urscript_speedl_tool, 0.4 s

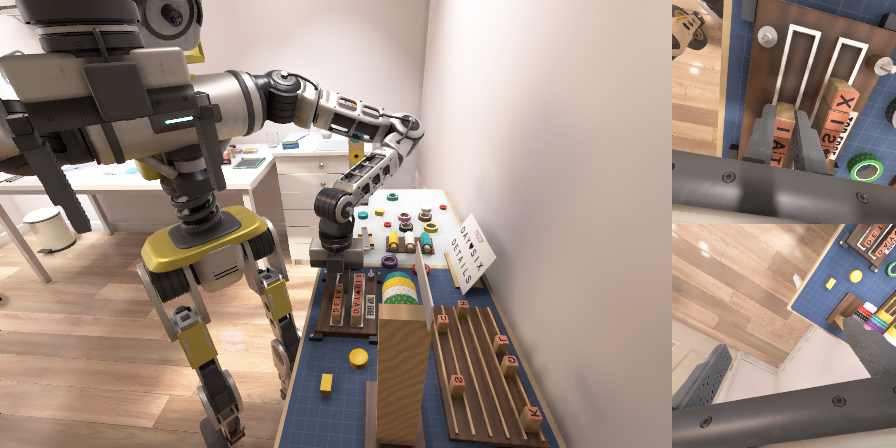R -180 116 267, 0 100 0, 78 0 63, 110. L -18 477 526, 0 100 0, 99 0 -11, 18. Base. Camera 526, -3 51 86, 100 5 0

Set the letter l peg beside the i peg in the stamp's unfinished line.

speedl(in_tool([0.000, 0.000, 0.000, 0.00, 0.00, 0.00]), a=5) # right
rq_move(0) # right
speedl(in_tool([0.000, 0.000, -0.010, 0.00, 0.00, 0.00]), a=5) # left
rq_move(181) # left
set_base([0.000, 0.000, 0.000])
